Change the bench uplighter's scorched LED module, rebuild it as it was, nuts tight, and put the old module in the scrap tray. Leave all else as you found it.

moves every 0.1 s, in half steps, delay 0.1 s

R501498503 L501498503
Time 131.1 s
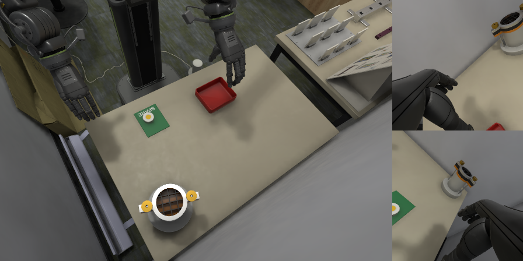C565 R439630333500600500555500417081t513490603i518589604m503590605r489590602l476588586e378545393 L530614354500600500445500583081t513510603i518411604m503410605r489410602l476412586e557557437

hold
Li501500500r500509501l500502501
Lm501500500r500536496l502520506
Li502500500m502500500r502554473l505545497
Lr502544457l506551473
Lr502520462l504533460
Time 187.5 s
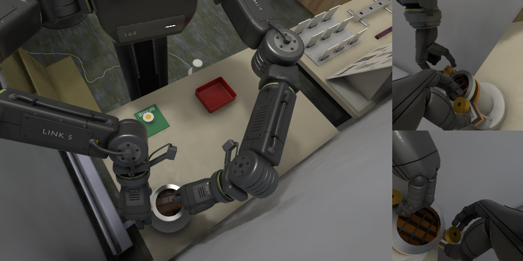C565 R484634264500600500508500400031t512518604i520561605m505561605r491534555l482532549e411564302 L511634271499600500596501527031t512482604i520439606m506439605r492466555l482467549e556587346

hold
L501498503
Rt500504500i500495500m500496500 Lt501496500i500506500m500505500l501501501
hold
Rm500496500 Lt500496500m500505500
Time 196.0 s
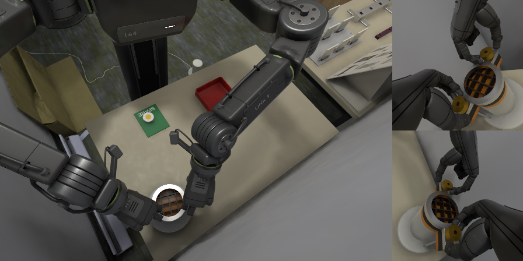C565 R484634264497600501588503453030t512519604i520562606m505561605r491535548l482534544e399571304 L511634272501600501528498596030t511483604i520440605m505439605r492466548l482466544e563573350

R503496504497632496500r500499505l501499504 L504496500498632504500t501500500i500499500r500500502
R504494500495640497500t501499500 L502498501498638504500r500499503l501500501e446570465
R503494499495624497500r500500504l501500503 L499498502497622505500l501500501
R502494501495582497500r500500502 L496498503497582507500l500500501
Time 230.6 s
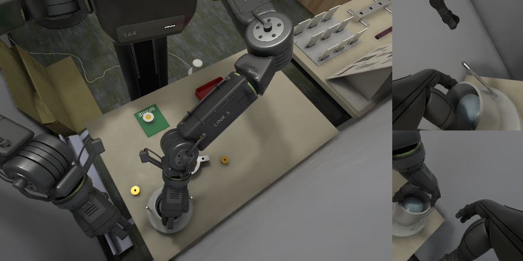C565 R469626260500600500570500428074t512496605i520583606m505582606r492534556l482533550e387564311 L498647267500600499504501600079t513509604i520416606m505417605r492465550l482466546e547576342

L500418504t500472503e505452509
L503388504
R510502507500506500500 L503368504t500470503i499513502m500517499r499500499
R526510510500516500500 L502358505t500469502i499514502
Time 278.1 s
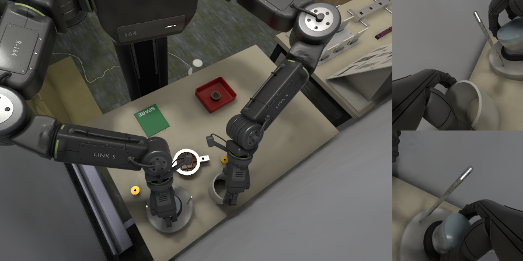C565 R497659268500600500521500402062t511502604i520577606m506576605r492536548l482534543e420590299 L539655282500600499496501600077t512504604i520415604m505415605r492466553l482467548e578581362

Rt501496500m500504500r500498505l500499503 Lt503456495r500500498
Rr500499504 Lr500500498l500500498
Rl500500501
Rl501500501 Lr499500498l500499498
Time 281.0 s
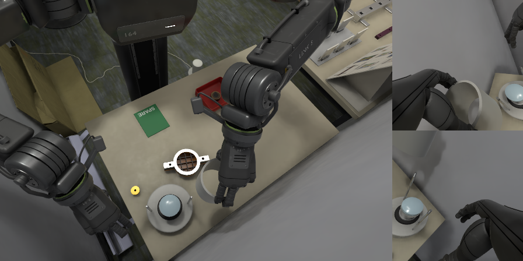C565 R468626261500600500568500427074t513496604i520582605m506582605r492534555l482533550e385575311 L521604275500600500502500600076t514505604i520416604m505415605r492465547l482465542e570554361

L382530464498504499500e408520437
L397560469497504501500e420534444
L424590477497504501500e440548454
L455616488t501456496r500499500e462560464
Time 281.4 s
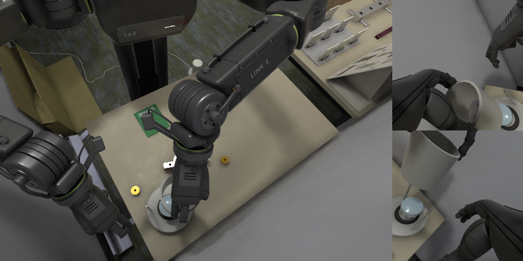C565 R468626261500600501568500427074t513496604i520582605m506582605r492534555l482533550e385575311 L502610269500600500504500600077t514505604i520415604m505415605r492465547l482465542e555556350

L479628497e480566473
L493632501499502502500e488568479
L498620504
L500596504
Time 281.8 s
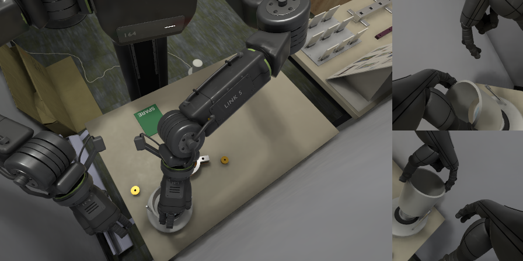C565 R468626261500600501568500427074t513496604i520582605m506582605r492534555l482533550e385575311 L498631267500600500505500600077t514505604i520415604m505415605r492464547l482465542e549566345

L502568505t500456496
L502546505
L502530505
hold
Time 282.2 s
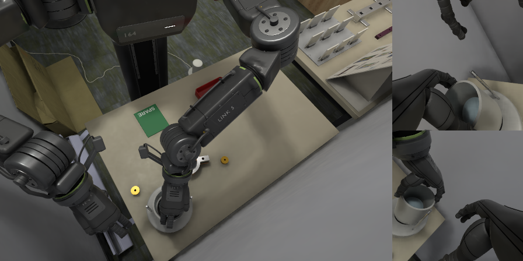C565 R468626261500600501568500427074t513496604i520582605m506582605r492534555l482533550e385575311 L498643267500600500505500600077t513505604i520415604m505415605r492464547l482465542e549573343

hold
hold
L501498503
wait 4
R502498505 L503496504
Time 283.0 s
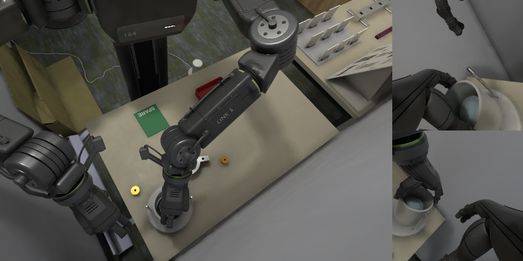C565 R468626261500600501568500427074t513496604i520582605m506582605r492534555l482533550e385575311 L498644267500600500506500600077t512504604i520415604m505415605r492464547l482465542e549575343

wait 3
L502498505
L504502506
L504506506
L502512505
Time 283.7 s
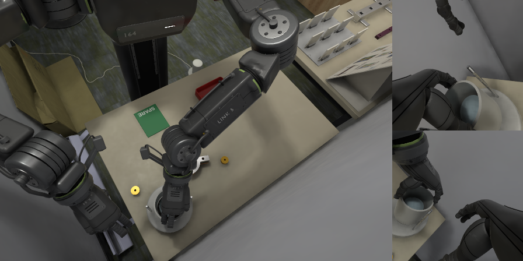C565 R468626261500600501568500427074t513496604i520582605m506582605r492534555l482533550e385575311 L498645268500600500506500600077t512504604i520415604m505415605r492464547l482465542e549575343

L500514504t503457496i497527501
L500516504
L501510503
hold
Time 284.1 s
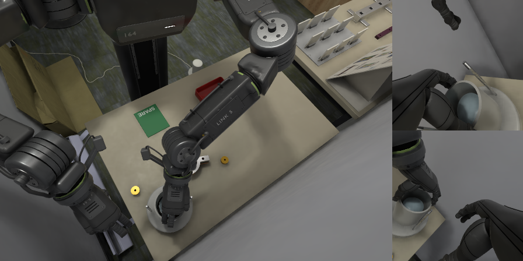C565 R468626261500600501568500427074t513496604i520582605m506582605r492534555l482533550e385575311 L498647268500600500505500600077t513505604i520415604m505415605r492464547l482465542e549576343

hold
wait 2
Rt500503500i500498500m500497500 Lt501467500i498520502m501516500
Rt500509500i500492500m500492500 Lt500489501i499507501m500505500
Rt500512500i500489500m500488500 Lt500501500i500499500m500499500
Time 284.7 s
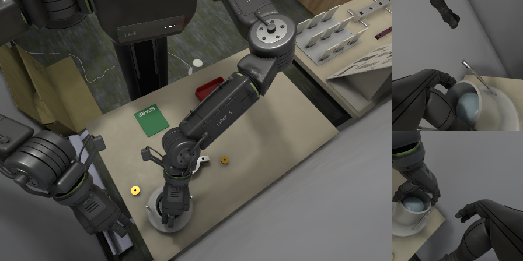C565 R468626261500600501568500427073t513497604i520582605m506581605r492534555l482533550e385575311 L498648268500600500506500600077t513505604i520416605m505415606r492464547l482465542e549577343

Rt500512500i500489500m500488500 L503500504i500499500m500499500
Rt500512500i500489500m500488500 Lt500502500i500499500m500499500
Rt500503500i500499500m500499500 Lt500501500i500499500m500498500
Rt501515498i499493499m500493498r500500499l500500499 Lt500504499i500495499m500497500r500501501l500500501
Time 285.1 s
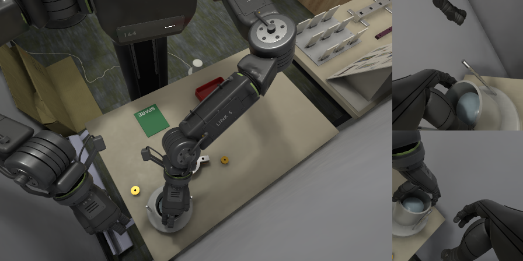C565 R468626261500600501568500427045t513511605i520568606m506567605r492534555l482533550e385575311 L498648268500600500506500600081t514508604i520413604m505413605r492464547l482465542e549577343

Rt500502500i500496500m500496500r500500501l500499500 Lt499504499i500496499l501502502
Rt500503500i500495500r500500501l500499500 Lt499502499i500499500r500502505l500501503
Rt500510498i500494499m500495499r500500499l500500499 Lt499500500r500501504l501501505
Rt500499500i500499500m500499500r500500499l500501500 Li500502501
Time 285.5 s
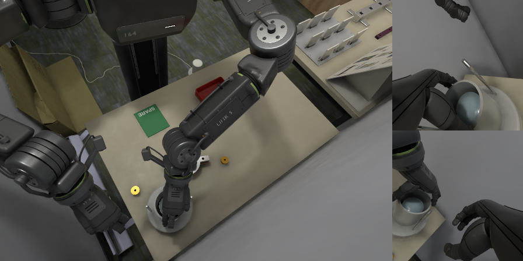C565 R468626261500600501568500427033t513517604i520563605m505562605r492534556l482532550e385575311 L498648268500600500505500600081t513512603i520409603m505411605r492465549l482466544e549577343

Rm500501500 Lr500500502
Rm500502501r500500501l500500501 Ll500501502
Lt500499500r500500502l500500501
Rt500499500 Ll500500502
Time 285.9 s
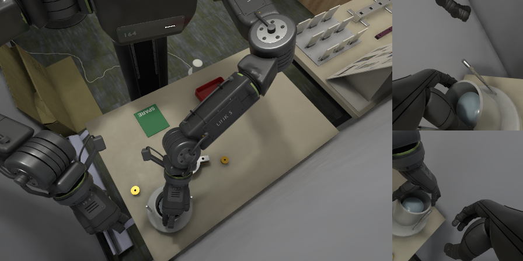C565 R468626261500600501568500427032t513517604i520561605m506561605r492534555l482533550e385575311 L498648268500600500505500600081t513511603i520410604m505411605r492466553l482467549e549577343

Lr500500502
hold
hold
Lr500500501
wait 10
Li500501500
hold
hold
hold
hold
hold
hold
hold
hold
L501494503
L500476504
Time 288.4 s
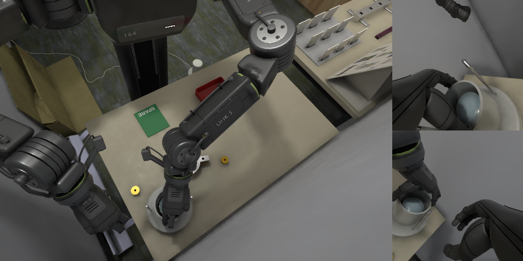C565 R468626261500600501568500427032t513517604i520562605m506562605r492534556l482533550e385575311 L498648268500600500506500600081t512510603i520411604m505411605r492466555l482467550e549577343

R504500506 L502452505e503470504
R513504519498504499500 L507420512e513450510
R524510538499506497500 L516398523497498501500i500499500e528438520
R541516564500512496500 L533398547496498503500e555432537
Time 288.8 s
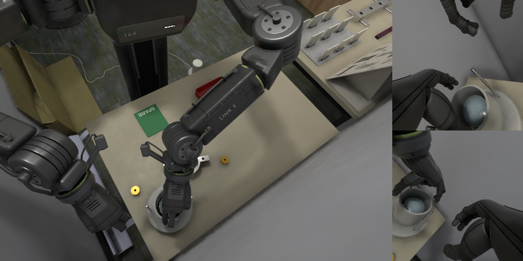C565 R469626262500600500568500426032t513517604i520562605m506562605r492534556l482533550e385575311 L499640269500600500505500600081t512510603i520411604m505411605r492466555l482467550e550573344

R557524585501516494500 L553416571496496505500e577438552
R567528601499518493500 L568444594497496505500e594452567
R573532608499518493500 L577470607497496505500e603468577
R573536608500518491500 L581490614497498505500e602484584
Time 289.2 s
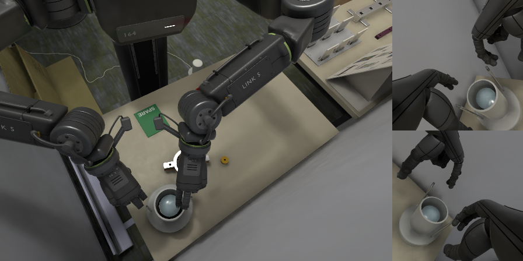C565 R478630276503600500561498421033t513517604i520562605m506562605r492534556l482533550e388576309 L507627280497600497503503600081t512510603i520410604m505411605r492466555l482467550e561562352

R570546604500518491500 L581506614497498505500e599498589
R562564593500518491500 L577530607497498505500e590518585
R553582580500518491500 L569554597497496505500
R538600560500518491500 L553586576499496506500
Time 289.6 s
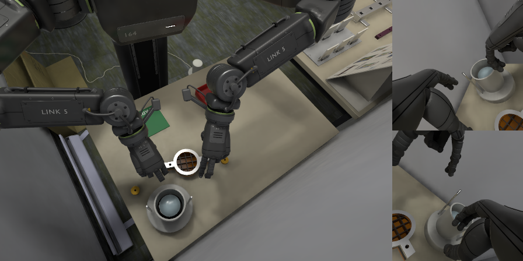C565 R490639292508600499552495415033t513517604i520562605m506562605r492534556l482533550e398580304 L520628297495600494502506600081t512510603i520410604m505411605r492466555l482467550e578561366

R523612540500518491500 L533612551497496505500
R510602520499516493500 L517628530497496505500e522590506
R502582510498514495500 L507630514
R499550506 L501612507498498504500
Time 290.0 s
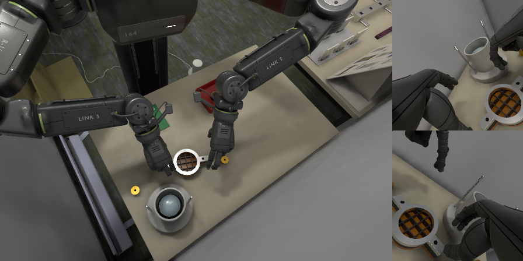C565 R494656298512599498543493410033t513517604i520562605m506561605r492534556l482533550e407593302 L526646305491599492499508600081t512510603i520410604m505410605r492466555l482467550e586573372

L499588506496498503500
L499552506
hold
L499508502
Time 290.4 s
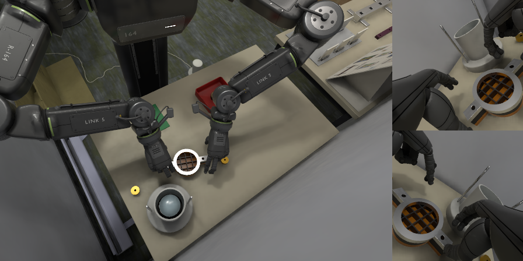C565 R494661299513599497541492409033t513517604i520562605m506561605r492534556l482533550e408597302 L526660306490599491498509600081t512510603i520410604m505410605r492466555l482467550e586585371

hold
hold
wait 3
R498500499 L497498501
hold
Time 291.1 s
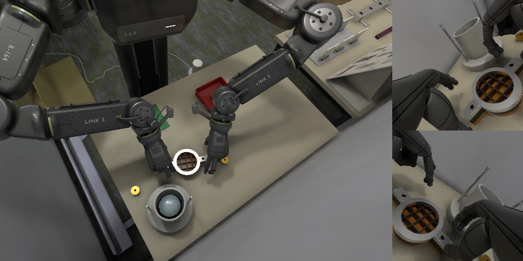C565 R494661299513599497541492409033t513517604i520562605m506561605r492534556l482533550e408597302 L526661306490599491498509600081t512510603i520410604m505410605r492466555l482467550e586586371

hold
hold
R499498502
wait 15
Lt500489502i500508501m500505500
Lt500484502i500514501m500510500
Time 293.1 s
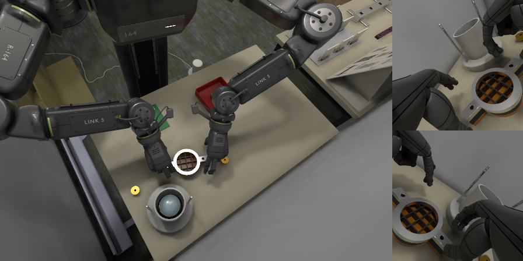C565 R494661298513599497541492409033t513517604i520562605m506561605r492534556l482533550e408597302 L526661306490599491498509600081t512510603i520411604m505411605r492466555l482467550e586586371

Lt500484501i500514501m500512500
Lt500488500i500512500m500512500
Lt500489500i500512500m500512500
Lt500493500i500511500m500512500
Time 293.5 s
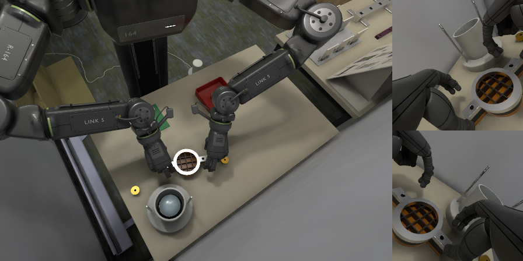C565 R494661298513599497541492409033t513517604i520562605m506561605r492534556l482533550e408597302 L526661306490599491498509600053t513492605i520428605m505425605r492466555l482467550e586586371

Lt500494500i500505500m500512500
Lt500496500i500504500m500505500
Lm500504500
Lt501494499i500505499m500504499l500500499
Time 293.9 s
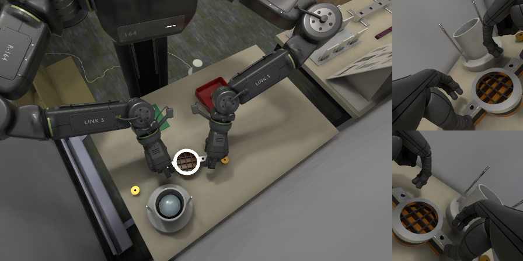C565 R494661298513599497541492409033t513517604i520562605m506561605r492534556l482533550e408597302 L526661306490599491498509600036t513485605i520437605m505437605r492466555l482467550e586586371

Lt500499500i500501500m500502500l500501500
hold
hold
hold
Ll500499500
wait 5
R499504502 L499504502
R499516502e504504500 L500516500
R500526504e506512501 L500526500
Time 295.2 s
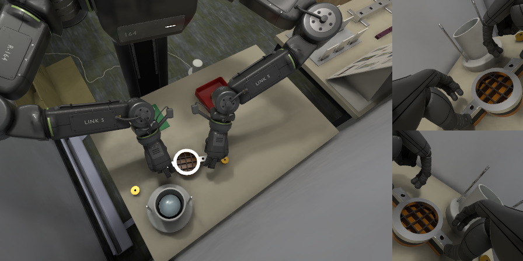C565 R494661298513599497541492409033t513517604i520562605m506561605r492534556l482533550e408597302 L526661306490599491498509600032t513483605i520438605m505439605r492466556l482467550e586586371

R500534504e508516502 L501536503
R499538502e505520503 L501538503
R499538502500502500500e507522503 L499540502500502500500
R499538502e507522503 L499538502
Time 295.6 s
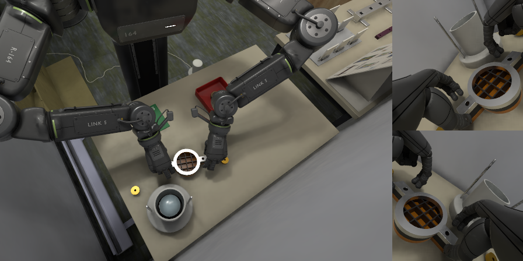C565 R494666298513599497541492409033t513517604i520562605m506561605r492534556l482533550e409600302 L526666305490599491498509600032t513483605i520438605m505439605r492466556l482467550e585590371

R499534502e507518503 L499532502
R499524502 L499524502
R499514502
hold
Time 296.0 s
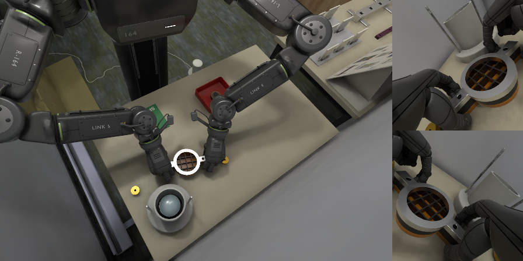C565 R494672298512599497540492409033t513517604i520562605m506561605r492534556l482533550e410603303 L526672305490599491499509600032t513483605i520438605m505439605r492466556l482467550e584594370

hold
L499502502
hold
Rt500502500i500498500m500498500 Lt500498500i500503500m500502500
Rt500504500i500495500m500495500 Lt500495500i500505500m500505500
R500500500i500495500 L499502502500498500500i500505500
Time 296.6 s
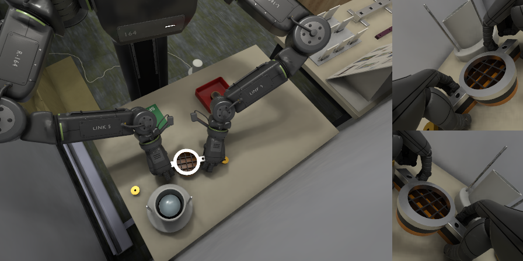C565 R494673298512599497540492409032t513517604i520561605m506561605r492534556l482533550e410603303 L526672305490599491499509600031t512483604i520439605m505439605r492466556l482467550e584594370

R500500500500498500500t500504500i500495500m500495500 Lt500495500i500506500m500505500
Rt500503500i500495500m500495500 Lt500495500i500506500m500505500
Rt500503500i500495500m500495500 Lt500495500i500506500m500505500
Rt500504500i500495500m500495500 Lt501495500i500506500m500505500
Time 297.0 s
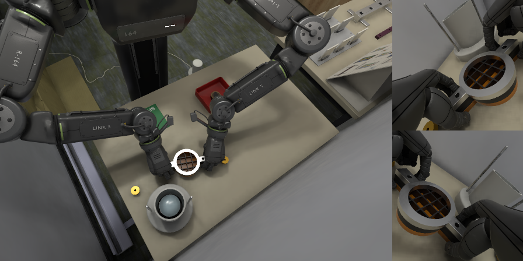C565 R494673298512599497541492409022t513521604i520555605m506555605r492534556l482533550e410603303 L526672306490599491498509600021t512479605i520446606m505445605r492466556l482467550e584594370

Rt500502500i500494500m500495500 Lt501499500i500501500m500505500
Rt500499500i500499500m500495500 Lm500505500
Rm500495500 Lm500505499
Rt500504500i499496499m500499500 Lt500494499i499504499m500501499
